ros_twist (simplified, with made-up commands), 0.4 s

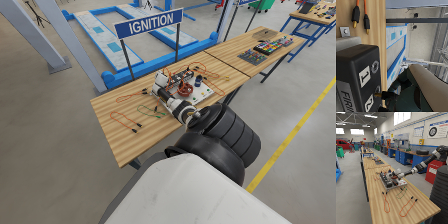R 528 -642 121, -1 -77 -64, 100 -2 0, 3, tips 13 34 123, 16 58 126, 7 45 63, -10 44 56, -22 42 51. Base. Head -52 55. Camera 35 -62 736, 35 -45 -82, -79 -61 0

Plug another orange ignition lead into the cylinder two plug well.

twist: {linear: {x: -0.003, y: 0.009, z: -0.017}, angular: {x: 0.00, y: 0.00, z: 0.00}}
gripper: {position: 0.000}
thumb: {thumb_x: 0.000, thumb_y: 0.000, thumb_z: 0.000}
index: {index_x: 0.000, index_y: 0.000, index_z: 0.000}
middle: {middle_x: 0.000, middle_y: 0.000, middle_z: 0.000}
ring: {ring_x: 0.000, ring_y: 0.000, ring_z: 0.000}
little: {little_x: 0.000, little_y: 0.000, little_z: 0.000}
cmd_vel: {linear: {x: 0.000, y: 0.000}, angular: {z: 0.000}}
head: {pan: 0.00, tilt: 0.00}
